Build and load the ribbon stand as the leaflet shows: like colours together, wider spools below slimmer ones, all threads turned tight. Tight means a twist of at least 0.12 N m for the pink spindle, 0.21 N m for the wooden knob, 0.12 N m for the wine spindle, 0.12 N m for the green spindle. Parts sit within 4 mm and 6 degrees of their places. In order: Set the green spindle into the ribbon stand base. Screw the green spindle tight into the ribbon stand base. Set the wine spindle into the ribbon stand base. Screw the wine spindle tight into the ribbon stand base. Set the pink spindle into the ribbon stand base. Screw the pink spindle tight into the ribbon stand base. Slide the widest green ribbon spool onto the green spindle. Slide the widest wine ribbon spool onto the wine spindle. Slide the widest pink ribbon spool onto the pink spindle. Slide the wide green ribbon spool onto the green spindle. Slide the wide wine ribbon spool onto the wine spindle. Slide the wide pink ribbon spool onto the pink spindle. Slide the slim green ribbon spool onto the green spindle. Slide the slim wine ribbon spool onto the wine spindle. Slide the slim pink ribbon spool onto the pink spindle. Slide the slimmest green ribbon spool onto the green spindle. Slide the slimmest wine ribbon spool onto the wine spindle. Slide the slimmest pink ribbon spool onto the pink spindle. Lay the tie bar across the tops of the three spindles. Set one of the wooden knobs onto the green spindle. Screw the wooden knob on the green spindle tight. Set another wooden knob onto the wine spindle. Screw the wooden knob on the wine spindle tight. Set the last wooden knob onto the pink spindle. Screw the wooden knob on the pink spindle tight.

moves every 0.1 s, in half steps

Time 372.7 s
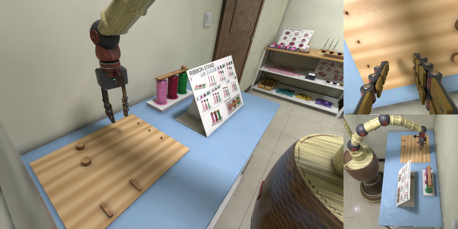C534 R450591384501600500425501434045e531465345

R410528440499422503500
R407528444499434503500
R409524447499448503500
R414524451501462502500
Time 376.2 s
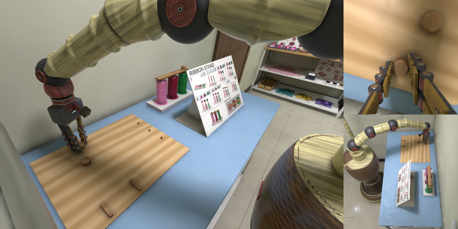C534 R418613367500600500468500405028e510500336

R514418513500496500500
R526404527500490500500
R542404548500480500500
R558418564499470498500
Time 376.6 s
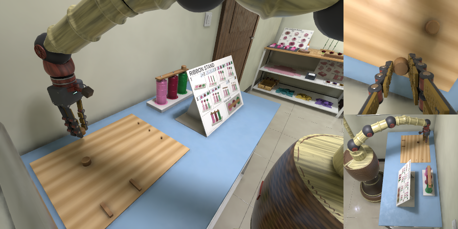C534 R422596372499600501475500403028e515486338

R568434574499458498500
R571444580499448498500
R575454582499442498500
R577458586499440498500
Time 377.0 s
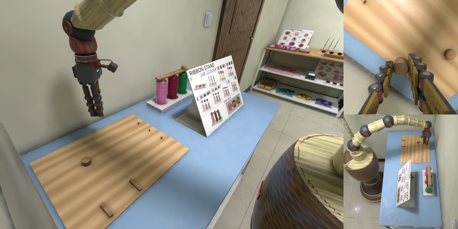C534 R436584387499600500510500400028e524474345

R578464587502438499500
R578468587502438499500
R578470585502440499500
R578470587500440500500
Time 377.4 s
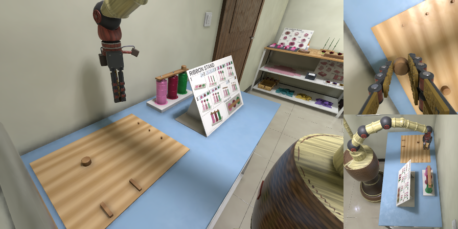C534 R451578405499600500551500414028e534467353

R578470587500438500500
R578468587500438500490
R579470587502440499500
R578468587502440499500
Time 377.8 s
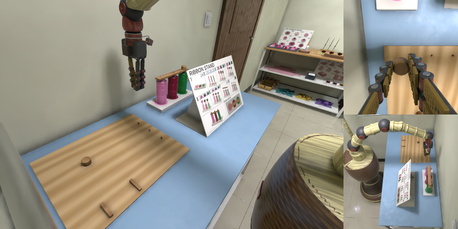C534 R467573423499600500582500443028e543463361

R577470586502438499500
R577470586502438499500
R578472585499440498500
R577470586499440498500
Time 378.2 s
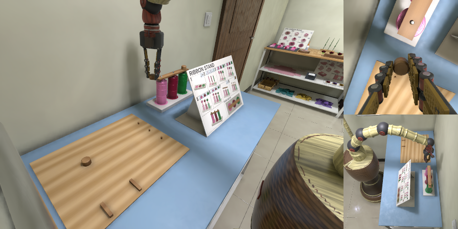C534 R482567441500600500599500483028e551462369

R577470586500442500500
R576470584503446501500
R575474582503456501500
R570482578502468499500
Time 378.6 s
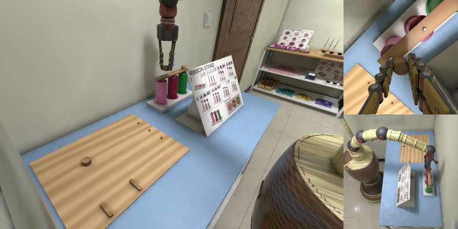C534 R498562459500600500598501520028e558463377

R558498564502480499500
R544514547502490499500
R525520525502496499500
R511516508
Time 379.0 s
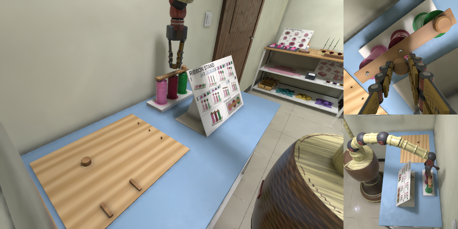C534 R507564470500600499595500530028e562468383

R504508498
hold
hold
hold
